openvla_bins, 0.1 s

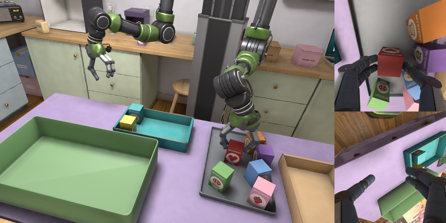R -283 -155 956, 23 95 20, 84 -8 -54, 65, tips 0 -42 141, 12 40 142, -12 40 142. L 237 120 745, -6 82 57, 93 25 -27, 49, tips 0 33 145, 12 -34 147, -12 -33 146. Base. Camera 577, 6 -82 -57

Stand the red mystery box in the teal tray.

128 128 128 128 128 128 130 128 128 128 128 128 128 128 128 128 129 120 123 128 128 128 65 128 127 128 128 129 128 128 129 128 128 128 128
